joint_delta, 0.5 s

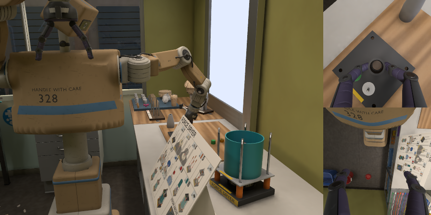R joints 152 -18 -127 46 47 107 -170, 280 46 524, 0 0 -100, 0 100 0, 126, tips 0 -74 146, 0 74 147. L joints 77 135 -146 74 -51 20 -15, -301 555 42, -29 -29 -91, -71 71 0, 29, tips 0 22 145, 0 -24 146. Torso joints 530. Base. Camera 1141 190 576, -95 16 -26, 17 99 -2

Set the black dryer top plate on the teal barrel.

R500501500501501499500500 L358520656673473460543485t500465482i500550468 B500500500
